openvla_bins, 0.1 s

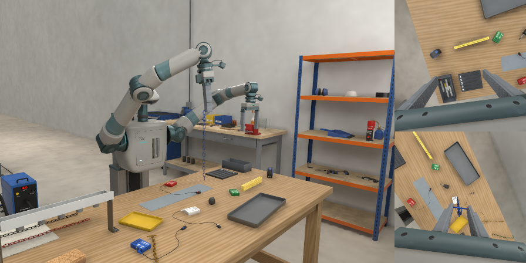R 51 -101 1299, 8 99 13, 16 11 -98, 39. L 337 -21 1843, -2 99 15, -73 9 -67, 128. Base. Camera 600, 1 -99 -15

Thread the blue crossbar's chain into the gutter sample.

111 124 116 128 135 128 66 128 128 128 128 128 128 255 128 128 128
